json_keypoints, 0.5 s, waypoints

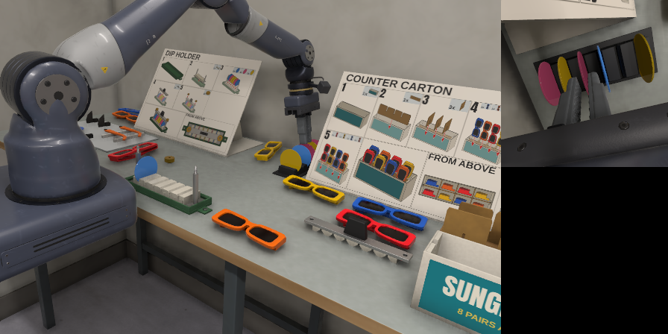R 672 -151 881, 1 -21 -98, -100 -3 0, 12. Base. Camera -250 -661 1180, 75 56 -35, 62 -79 5
{"arm": {"points": [671.0, -125.6, 998.3, 687.9, -150.5, 881.0, 656.0, -151.4, 881.0]}, "base": [0.0, 0.0, 0.000]}

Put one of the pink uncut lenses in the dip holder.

{"arm": {"points": [671.7, -125.5, 973.6, 688.0, -150.5, 856.3, 656.1, -151.4, 856.4]}, "base": [0.1, 0.6, 0.000]}
